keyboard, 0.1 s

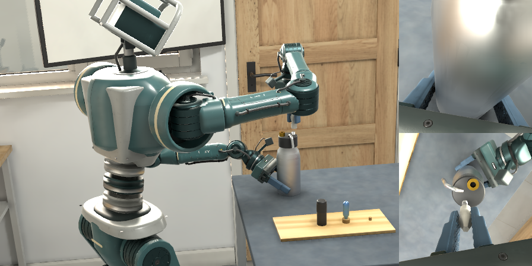R 261 574 1892, 1 100 0, -70 1 71, 17. L 245 795 1883, 78 49 -39, -45 0 -89, 74. Base. Camera 822, -2 30 95, 100 6 0

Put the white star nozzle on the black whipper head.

R> a1 f2 s1 x6 L> x10
